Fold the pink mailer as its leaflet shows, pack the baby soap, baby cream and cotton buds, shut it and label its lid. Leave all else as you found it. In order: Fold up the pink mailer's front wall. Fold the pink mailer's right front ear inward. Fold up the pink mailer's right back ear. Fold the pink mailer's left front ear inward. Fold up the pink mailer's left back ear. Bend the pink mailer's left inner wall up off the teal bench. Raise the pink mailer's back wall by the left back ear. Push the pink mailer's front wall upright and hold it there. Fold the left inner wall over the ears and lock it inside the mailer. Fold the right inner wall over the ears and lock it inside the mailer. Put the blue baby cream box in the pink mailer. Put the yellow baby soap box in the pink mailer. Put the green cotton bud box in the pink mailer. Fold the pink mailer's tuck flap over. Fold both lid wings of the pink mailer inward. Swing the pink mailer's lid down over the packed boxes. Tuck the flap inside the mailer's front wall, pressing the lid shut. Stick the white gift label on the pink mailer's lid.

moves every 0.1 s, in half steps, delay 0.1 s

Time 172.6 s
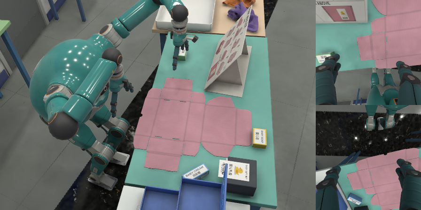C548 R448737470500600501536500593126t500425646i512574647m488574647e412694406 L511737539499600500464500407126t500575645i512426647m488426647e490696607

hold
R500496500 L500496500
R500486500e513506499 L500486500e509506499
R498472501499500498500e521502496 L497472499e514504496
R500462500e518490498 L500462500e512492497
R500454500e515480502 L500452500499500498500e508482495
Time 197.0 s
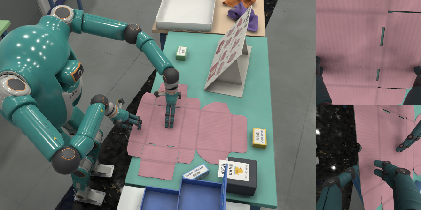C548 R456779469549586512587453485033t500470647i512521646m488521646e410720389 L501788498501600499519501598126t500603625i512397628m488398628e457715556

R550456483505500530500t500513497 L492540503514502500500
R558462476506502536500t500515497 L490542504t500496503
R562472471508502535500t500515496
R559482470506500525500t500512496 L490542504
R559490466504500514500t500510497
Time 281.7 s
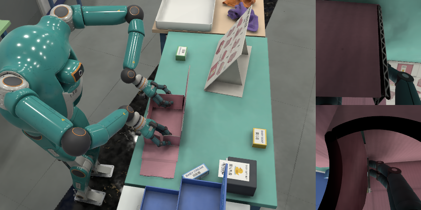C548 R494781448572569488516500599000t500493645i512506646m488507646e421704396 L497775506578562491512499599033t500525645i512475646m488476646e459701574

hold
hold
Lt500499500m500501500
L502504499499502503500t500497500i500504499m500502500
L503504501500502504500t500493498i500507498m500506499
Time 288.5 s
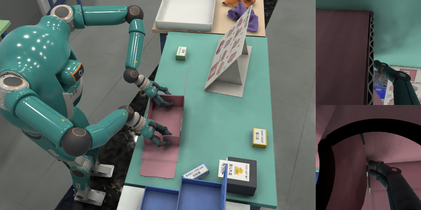C548 R494781448572569488516500599000t500493645i512506646m488506646e421704396 L497779507574566488516500599025t500521645i512479645m488480645e458702577

Rt500522488i500478487 L497488502i500499501
L497494502
L498498501i500501500
hold
hold
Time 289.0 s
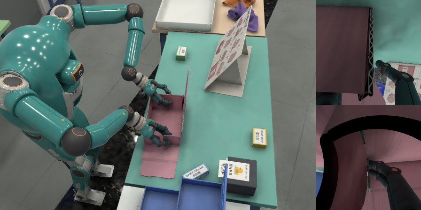C548 R494781448572568488516500599000t500493645i512506646m488507646e421704396 L496775507575565488516500599034t500526645i512473647m488476646e458700578

hold
Lt500498499i500503499m500501500
L500504500499498503500t500493498i500507498m500504499
L502504499t500487496i500512497m500509498
L503504498500498504500t500485495i500514496m500511497
L503506498t500505502i500500501m500497501
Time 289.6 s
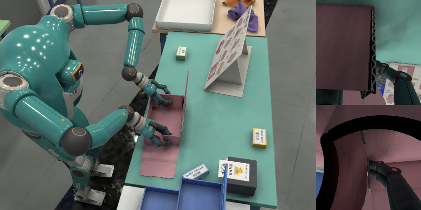C548 R494781448572568488516500599000t500493645i512506646m488507646e421704396 L497775507575565489515500599019t500516643i512479646m488482645e458700577

L502506496501498502500t500504504i500497501m500499502
L501506497501498502500t500503502i500500501m500499501
L502508499t500488496i500510497m500509498
Lt500480491i500518494m500515495
L500508500t500482491i500517493m500515494
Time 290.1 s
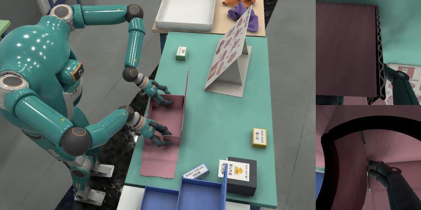C548 R494781448572569488516500599000t500493645i512506646m488507646e421704396 L497776506574567490513500599012t500513643i512483645m488485645e458701576

L499506498t500484493i500513496m500514495
L498506497t500485493i500510497
L498508497
L498510497500500500500t500484493i500510497m500513495
L498512497t500483492
hold
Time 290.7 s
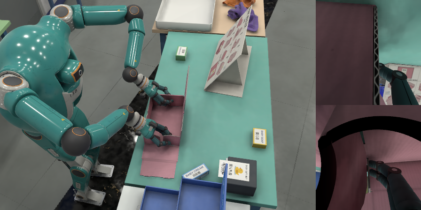C548 R494781448572569488516500599000t500493645i512506646m488507646e421704396 L497776506575566490513500599004t500510642i512489644m488489644e458701576

L499514498
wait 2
L499516498500502500500
L498522497499502498500
L498526497499500498500
L498528497499500498500i500512495
